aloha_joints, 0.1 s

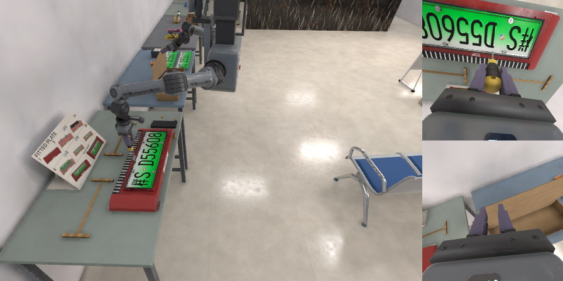R joints 64 73 -42 136 -83 -41 -34, 514 -342 406, 84 -10 -53, -11 -99 0, 26. L joints -36 116 20 90 -71 20 111, 437 558 258, 0 0 -100, -8 100 0, 31. Torso joints 508. Base. Camera -137 1442 1100, 11 -75 -66, -99 -16 1
[-0.631, 2.018, 0.352, 1.577, -1.240, 0.354, 1.931, 0.33, 1.118, 1.271, -0.732, 2.369, -1.443, -0.707, -0.598, 0.27, 0.508, 0.000, 0.000, 0.000]

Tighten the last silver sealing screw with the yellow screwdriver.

[-0.623, 2.012, 0.326, 1.532, -1.240, 0.367, 2.306, 0.23, 1.118, 1.270, -0.732, 2.369, -1.443, -0.707, -0.598, 0.27, 0.508, 0.000, 0.000, 0.000]
